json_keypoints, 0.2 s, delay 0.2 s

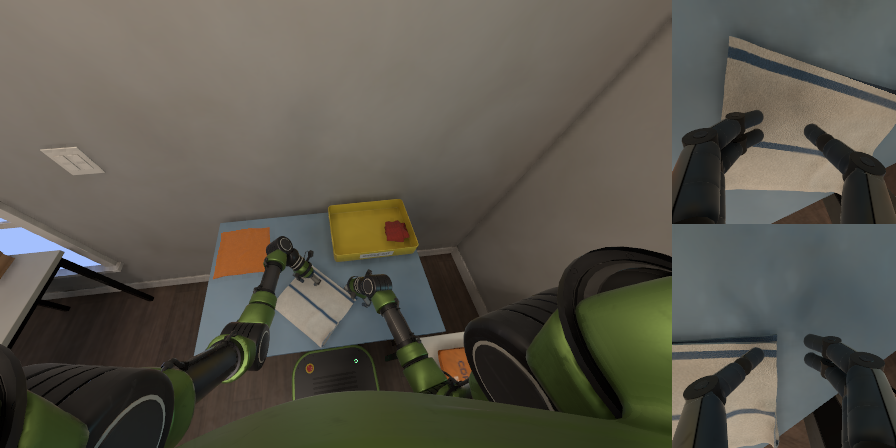R 353 -140 829, -7 -8 -99, -64 -76 10, 44, tips 0 -31 146, 12 30 147, -12 30 147. L 451 58 838, -8 -12 -99, -56 -81 14, 44, tips 0 31 145, 12 -30 146, -12 -30 146. Base. Head -8 56. Camera 103 -10 1779, 55 -8 -83, -14 -99 0
{"right": {"points": [361.1, -130.4, 948.3, 373.5, -115.6, 825.7, 332.7, -164.0, 832.2], "thumb": [0.0, -31.0, 145.7], "index": [11.5, 29.8, 146.6], "middle": [-11.5, 29.6, 146.9]}, "left": {"points": [460.4, 72.1, 957.1, 432.9, 32.1, 842.8, 468.9, 84.1, 833.8], "thumb": [0.0, 30.9, 145.2], "index": [11.5, -30.5, 146.4], "middle": [-11.5, -29.6, 146.4]}, "base": [0.0, 0.0, 0.000], "head": [-0.138, 0.978]}

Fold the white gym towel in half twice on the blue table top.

{"right": {"points": [398.5, -67.5, 951.4, 414.2, -48.2, 829.7, 373.4, -97.6, 833.5], "thumb": [0.0, -31.0, 146.0], "index": [11.5, 30.1, 146.5], "middle": [-11.5, 29.6, 147.2]}, "left": {"points": [362.5, 98.4, 956.3, 341.7, 69.2, 837.4, 378.1, 121.4, 835.3], "thumb": [0.0, 30.2, 145.2], "index": [11.5, -30.2, 146.4], "middle": [-11.5, -29.6, 146.5]}, "base": [0.0, -0.1, 0.000]}
